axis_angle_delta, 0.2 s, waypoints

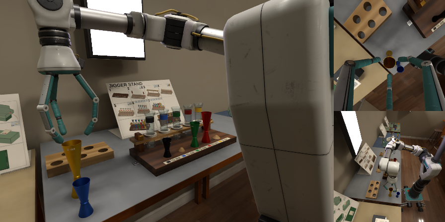R 455 194 170, -1 0 -100, -98 -18 1, 60, tips 0 -37 200, 32 18 199, -31 18 199. Base. Camera -12 303 308, 71 -67 -21, -69 -72 -3

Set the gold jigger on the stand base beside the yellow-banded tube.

position: 0.0 0.2 -2.8; gripper: 6.0; index: 0.0 0.0 0.0; middle: 0.0 0.0 0.0
base: 0.0 0.0 0.0
